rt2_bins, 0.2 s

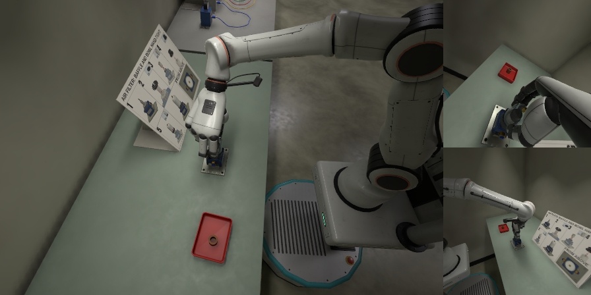R 577 -88 113, -2 1 -100, 29 96 0, 41, tips 21 34 176, 34 97 178, 9 97 178, -14 61 79, -31 60 72. Base. Camera 543 301 722, 2 -53 -85, -100 -5 1

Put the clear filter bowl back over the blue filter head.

0 127 129 128 128 128 53 206 128 128 128 128 128 128 128 128 128 128 128 128 128 128 128 128 128 128
